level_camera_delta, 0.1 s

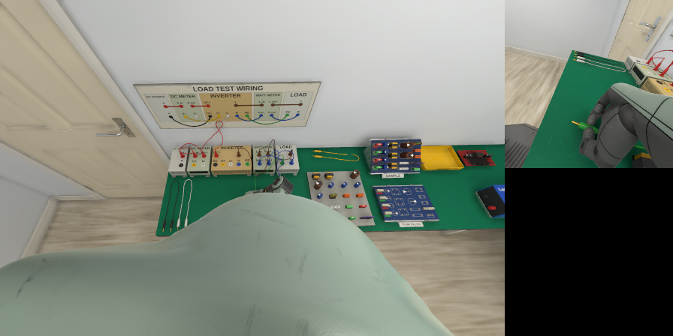R -11 987 275, -7 94 -33, -96 3 29, 0, tips 23 44 128, 25 67 131, 8 54 76, -14 51 67. Base. Head 15 61. Camera 1001, 0 88 48, 100 0 0

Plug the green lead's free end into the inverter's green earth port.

R496478510511504492500t501511494i502489493m500500500r500499500 B500500500 E501500
